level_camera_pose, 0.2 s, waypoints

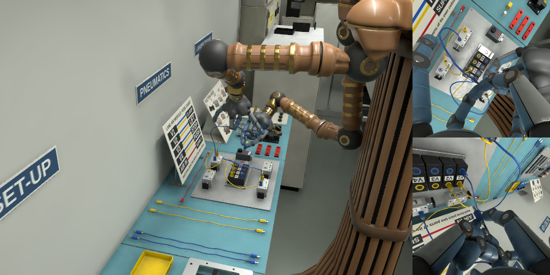R 213 845 1660, -57 62 -54, -44 -79 -43, 0, tips 0 29 136, 15 1 180, 0 -23 91, -12 -1 179. L 163 757 1665, 9 94 34, 41 -35 84, 0, tips 0 6 163, 116 0 177, 0 -8 162, -127 0 172. Base. Camera 1071, 1 44 90, 100 -2 0
R553711665443562446456421457000t500500500i500500500m500500500r500500500 L541689666509594534541465584000t500500500i500500500m500500500r500500500 B500500500

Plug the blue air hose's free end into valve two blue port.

R553723665443562446456421457000t500508482i482499490m500501512r517501490 L540701666509594534541466585000t500481481m500528471r499500499
